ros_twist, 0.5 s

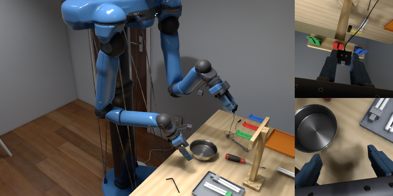R 406 -63 96, 45 35 -82, 65 -76 3, 94. L 553 51 364, 74 0 -68, -4 100 -5, 29. Base. Camera 879 -978 972, -55 68 -49, 78 62 -1

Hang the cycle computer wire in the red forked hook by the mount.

right_twist: {linear: {x: 0.000, y: 0.000, z: 0.000}, angular: {x: 0.00, y: 0.00, z: 0.00}}
right_gripper: {position: 0.094}
left_twist: {linear: {x: 0.006, y: -0.024, z: 0.005}, angular: {x: 0.07, y: -0.08, z: -0.06}}
left_gripper: {position: 0.000}
cmd_vel: {linear: {x: 0.000, y: 0.000}, angular: {z: 0.000}}
